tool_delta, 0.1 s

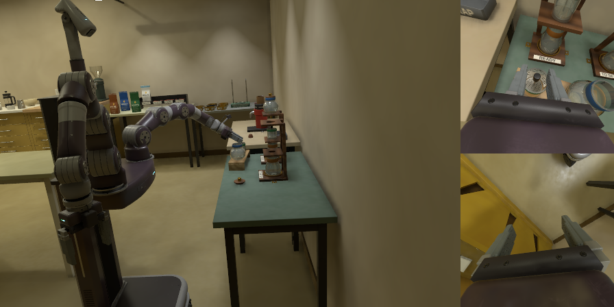R -412 453 777, 0 100 0, 56 0 83, 94. L 25 474 1964, 82 57 -3, -4 0 -100, 40. Base. Camera 1303, -2 27 96, 100 8 0

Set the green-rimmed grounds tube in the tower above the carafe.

R500500500500500500500 L502499484500500500500 B500500500
